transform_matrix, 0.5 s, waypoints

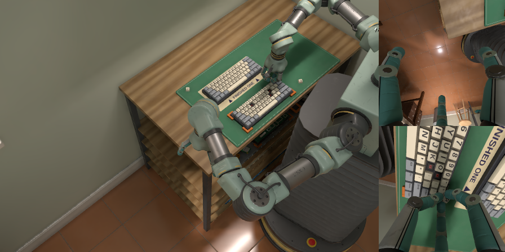R 413 -125 70, 0 0 -100, 89 -46 0, 7, tips 0 -5 145, 14 7 146, -13 6 146. L 402 433 245, 0 0 -100, 0 -100 0, 142, tips 0 82 147, 71 -41 147, -71 -41 147. Base. Camera 57 947 1386, 33 -43 -84, -82 -57 -4
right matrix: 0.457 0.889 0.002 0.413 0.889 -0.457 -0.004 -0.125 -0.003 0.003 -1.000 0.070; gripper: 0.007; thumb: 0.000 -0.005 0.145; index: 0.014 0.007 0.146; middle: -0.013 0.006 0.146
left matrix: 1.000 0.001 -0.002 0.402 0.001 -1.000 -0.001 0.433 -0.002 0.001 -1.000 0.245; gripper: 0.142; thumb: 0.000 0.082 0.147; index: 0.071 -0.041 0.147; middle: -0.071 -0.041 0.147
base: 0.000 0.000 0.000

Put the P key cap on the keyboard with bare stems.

right matrix: 0.232 0.973 0.000 0.393 0.973 -0.232 0.002 -0.088 0.002 0.000 -1.000 0.056; gripper: 0.000; thumb: 0.000 -0.003 0.144; index: 0.005 0.004 0.142; middle: -0.005 0.003 0.142
left matrix: 1.000 0.001 -0.002 0.402 0.001 -1.000 -0.002 0.433 -0.002 0.002 -1.000 0.245
